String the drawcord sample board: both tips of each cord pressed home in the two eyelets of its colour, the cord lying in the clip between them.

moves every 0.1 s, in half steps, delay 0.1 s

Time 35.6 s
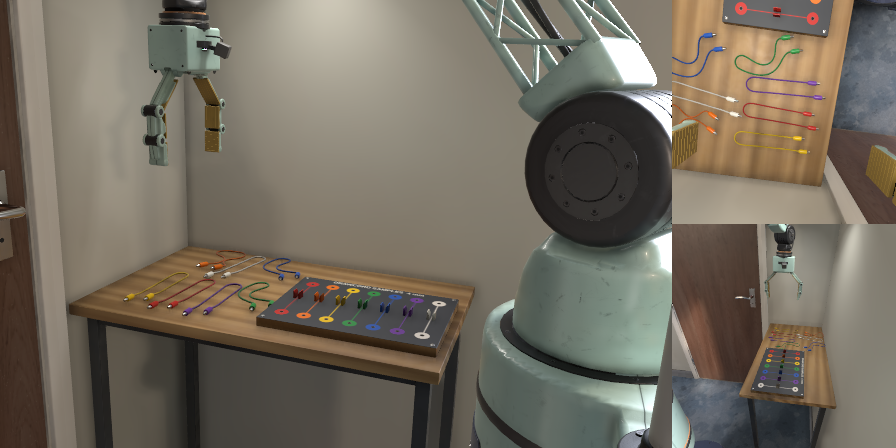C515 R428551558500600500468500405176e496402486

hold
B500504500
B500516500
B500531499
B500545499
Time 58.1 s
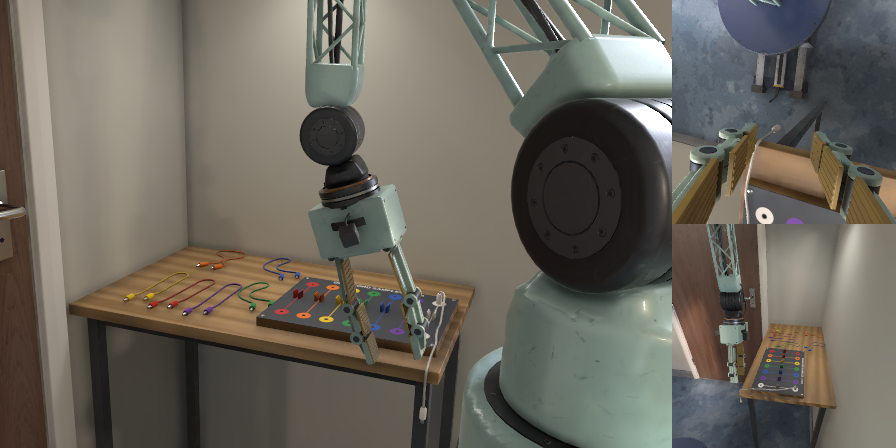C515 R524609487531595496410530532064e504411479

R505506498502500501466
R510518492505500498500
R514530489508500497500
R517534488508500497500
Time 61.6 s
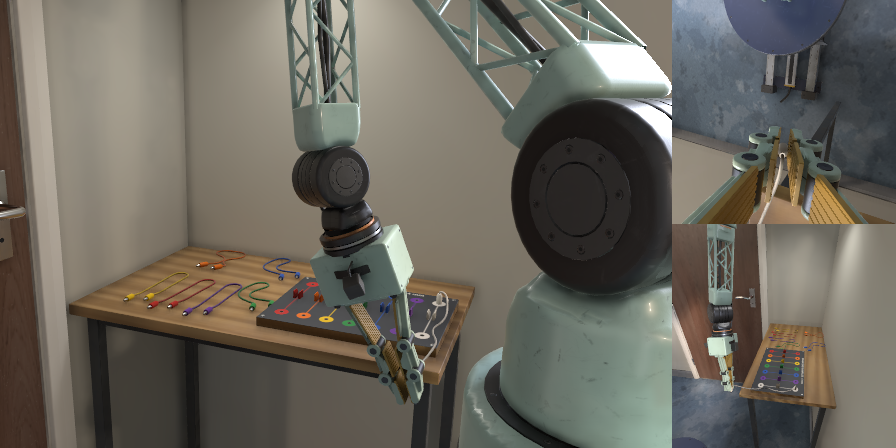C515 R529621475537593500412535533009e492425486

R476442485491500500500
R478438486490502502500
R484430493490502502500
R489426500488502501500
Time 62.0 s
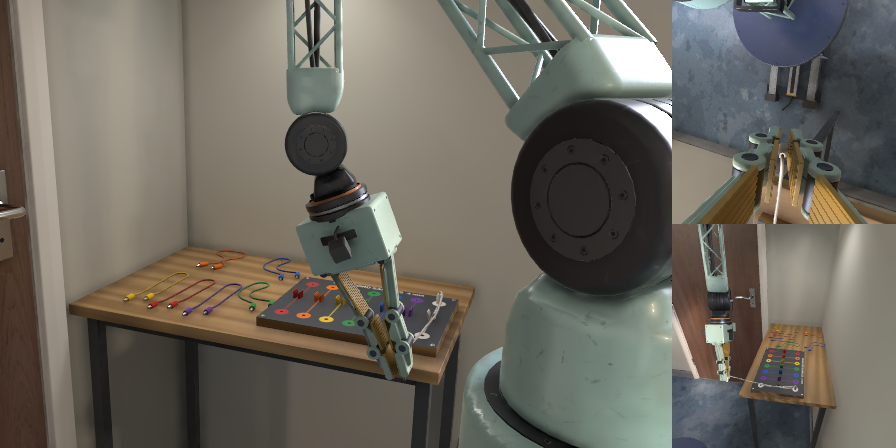C515 R524607472537593495412537531009e494412474

R493444501488500503500
R496476500490500502500
R498518499
R499550497
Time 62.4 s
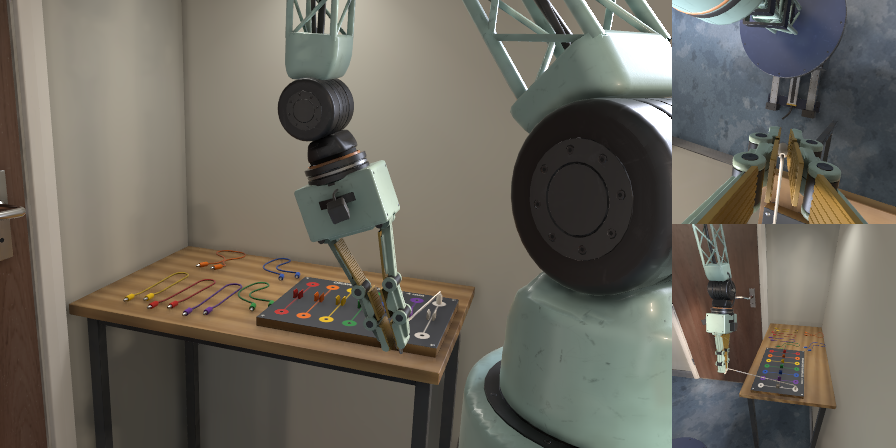C515 R522598472535593489412537529009e501402466

R498566499
R498564499
R500548504
R504532511501500503500
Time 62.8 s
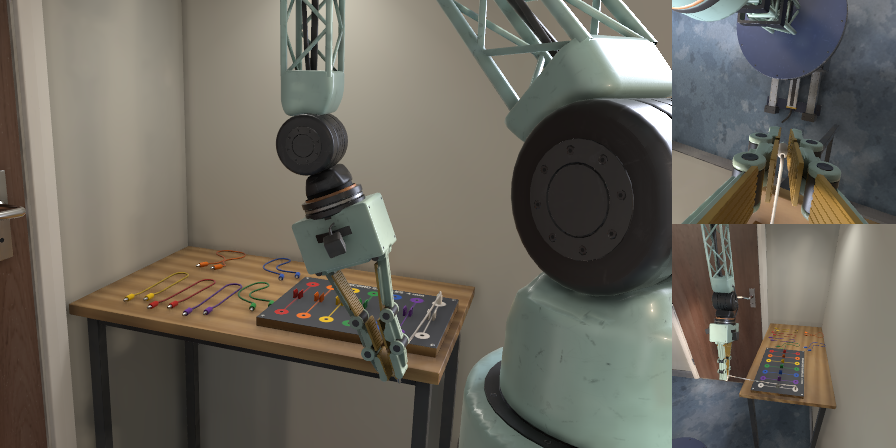C515 R522609471536592488412538529009e495413476

R508510517
R512492523501504503500
R525470527504514502500
R540454527505524502500
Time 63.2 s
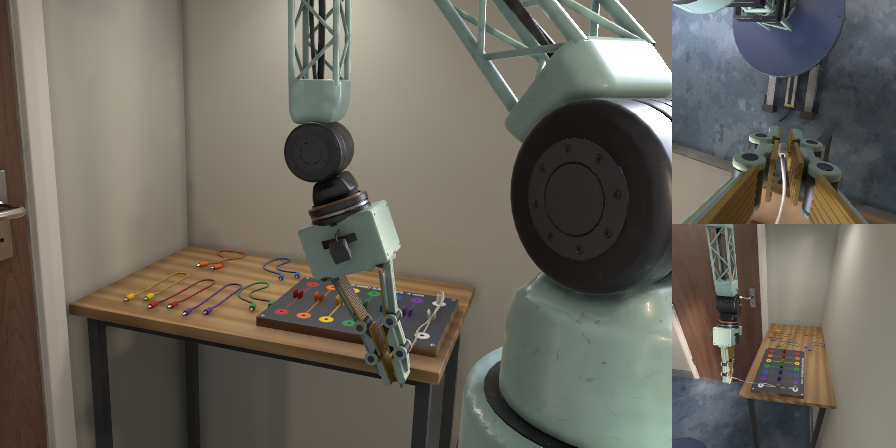C515 R524612475535593488412537531009e497416480

R559440525505538502500
R573430524507550503500
R577428524507556503500
R576434521508558501500
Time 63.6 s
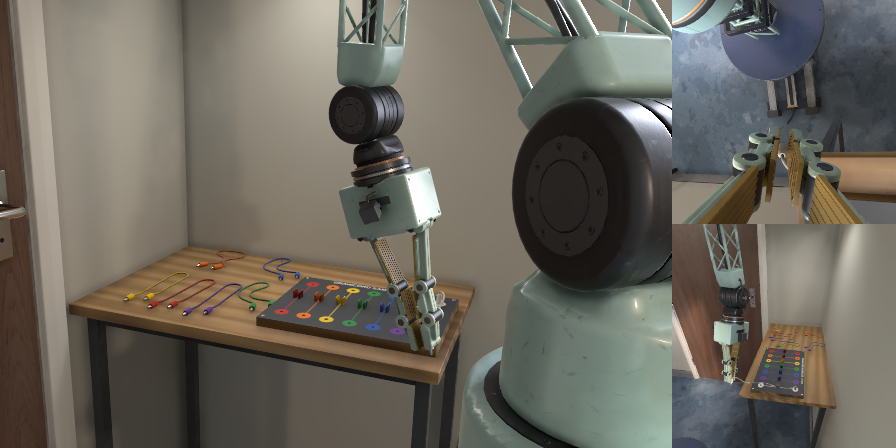C515 R537599480527595483424532557009e517404477

R563462520511564500500
R549494518513568499500
R528526521516572498500
R507542527518570499500
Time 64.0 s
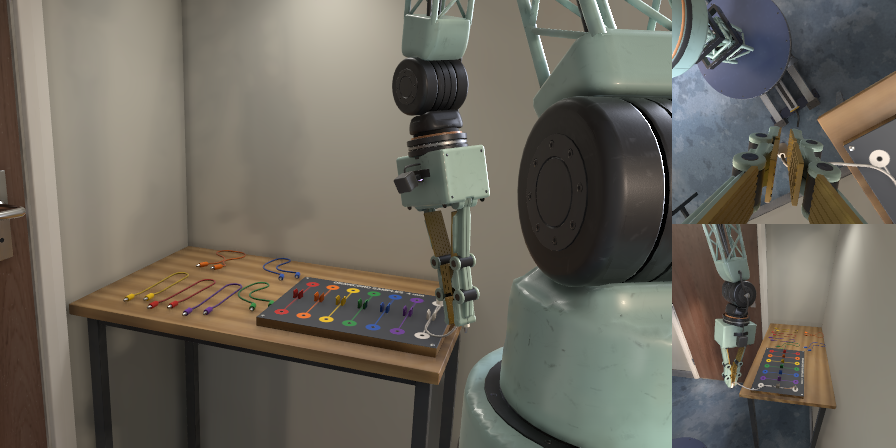C515 R549593484516597481458525587009e539396474

R483540543522560499500
R463526558523548497500
R451512570522534495500
R454506578520522496500
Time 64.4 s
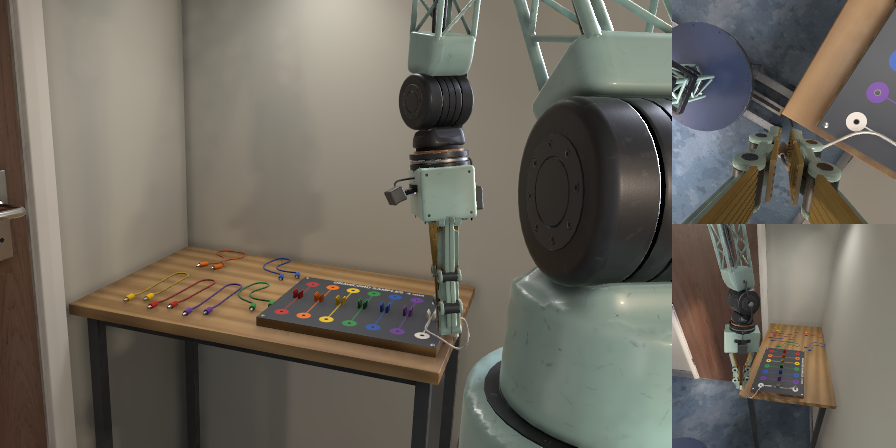C515 R545600494512599488498512599009e540401480

R469504578514514498500
R489504572
R500504557505502502500
R505502537
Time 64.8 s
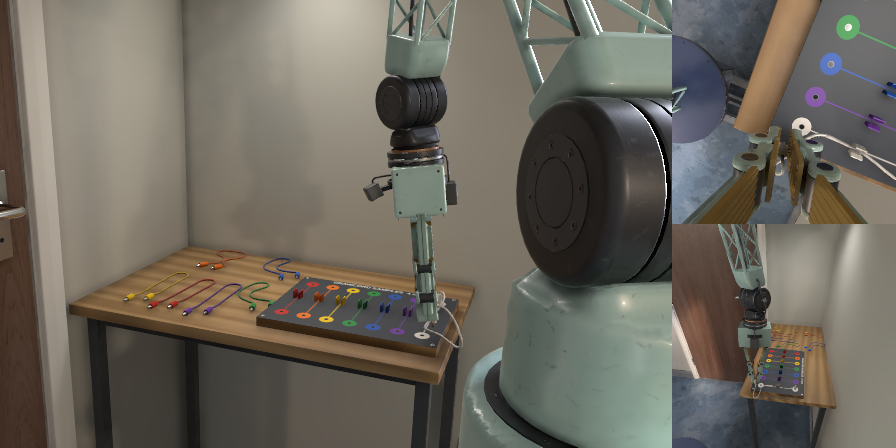C515 R539601509513599494507505600009e535404482

R504500520
hold
hold
hold
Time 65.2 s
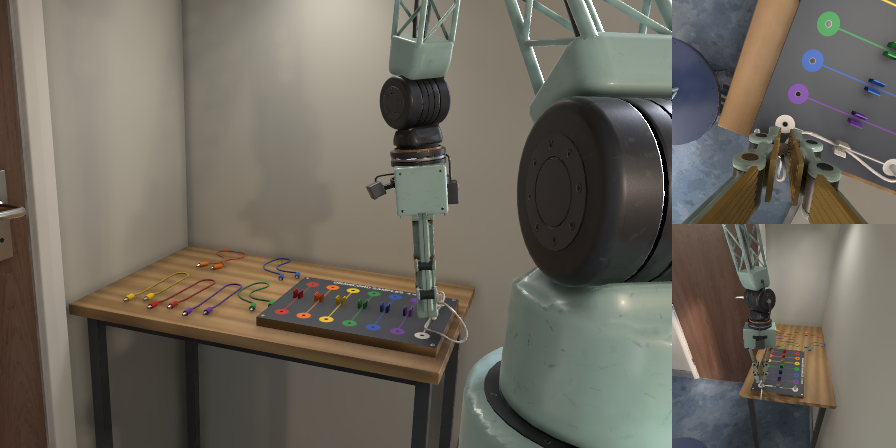C515 R540602513512599495507504600009e537405484

hold
hold
hold
hold
